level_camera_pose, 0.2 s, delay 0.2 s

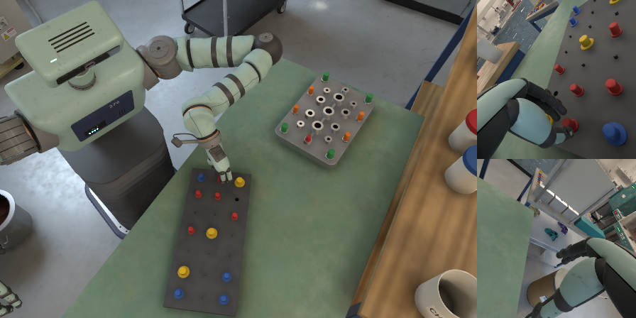R -375 573 114, 0 100 0, 51 0 -86, 81, tips 13 -10 103, 18 89 104, 3 90 105. L -46 857 452, 0 100 0, -64 0 77, 17, tips 12 -25 104, 20 -53 106, 6 -54 106. Base. Camera 908, 1 86 51, 100 -1 0
R406643278500600500551500414081t500500500i500500500m500500500 L488714363500600500436500577017t500500500i500500500m500500500 B500500500

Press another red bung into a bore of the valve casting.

L489717363500600500436500577003t500494500i500509499m500509499
